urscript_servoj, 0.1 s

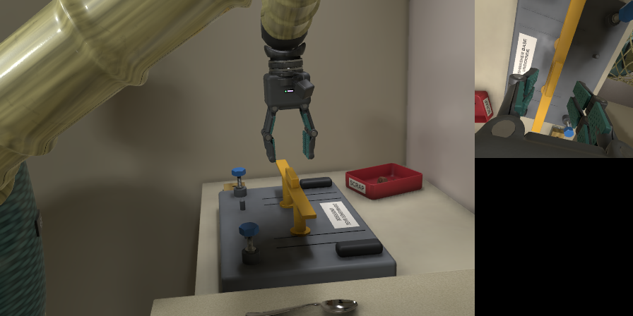R joints 125 25 66 106 -61 -76 -5, 664 19 143, 0 0 -100, -97 26 0, 60. Torso joints 560. Base. Camera 306 -788 380, 29 92 -27, 95 -32 -8
servoj([2.1793, 0.4400, 1.1544, 1.8491, -1.0644, -1.3193, -0.0833])
rq_move(119)
set_torso([0.560])
set_base([0.000, 0.000, 0.0000])

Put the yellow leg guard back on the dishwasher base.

servoj([2.1584, 0.4400, 1.1482, 1.8578, -1.0866, -1.3032, -0.0738])
rq_move(173)
set_base([0.000, 0.000, -0.0001])
